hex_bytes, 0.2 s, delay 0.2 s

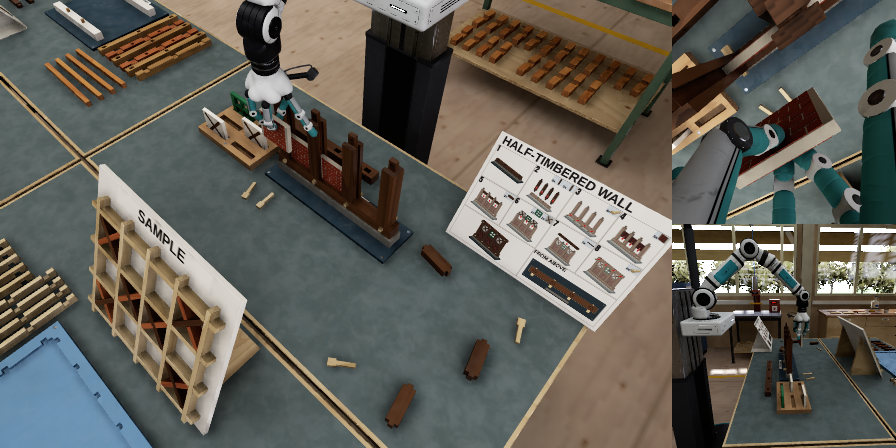R -154 722 833, 0 100 3, -67 2 -74, 9, tips 0 -13 146, 98 -32 141, 7 10 147, -7 10 146, -93 -30 144. Base. Camera 1007, -1 81 59, 100 1 0

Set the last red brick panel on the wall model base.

A387716AC800800800FFF8008008008008008008008008007F27FE803824801814800800800
